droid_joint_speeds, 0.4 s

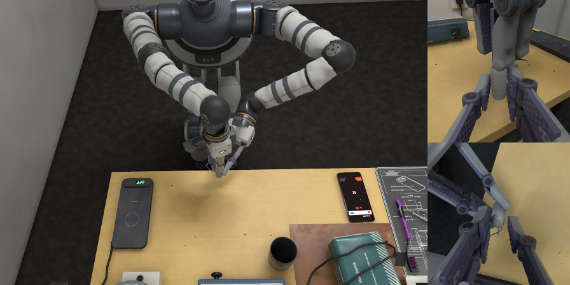R joints 135 -13 77 32 -67 -96 -66, 530 36 101, 0 0 -100, 94 33 0, 23. L joints 134 35 47 128 -14 60 122, 517 43 51, 85 -47 -25, -48 -87 -1, 19. Torso joints 341. Camera 1020 60 936, -55 -4 -83, 0 100 -4

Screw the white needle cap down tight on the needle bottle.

[0.00, 0.01, -0.01, 0.04, 0.00, 0.01, -2.05, 0.81, 0.00, 0.00, 0.00, 0.00, 0.00, 0.00, 0.00, 0.88, 0.000]
